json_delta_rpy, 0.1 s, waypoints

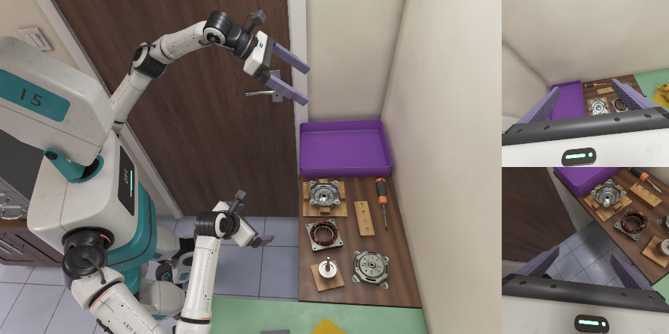R 460 -136 131, 39 39 -83, 45 -87 -20, 128. L 688 23 467, 71 -29 -65, -38 -92 0, 128. Base. Camera 451 -648 970, 5 66 -75, 96 -24 -15

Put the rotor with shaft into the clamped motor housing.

{"right": {"position": {"x": 41.1, "y": -41.4, "z": -10.0}, "rotation": {"roll": -5.7, "pitch": -5.5, "yaw": -15.4}}, "left": {"position": {"x": 0.0, "y": 0.4, "z": 0.3}, "rotation": {"roll": 0.1, "pitch": -0.1, "yaw": -0.1}}}
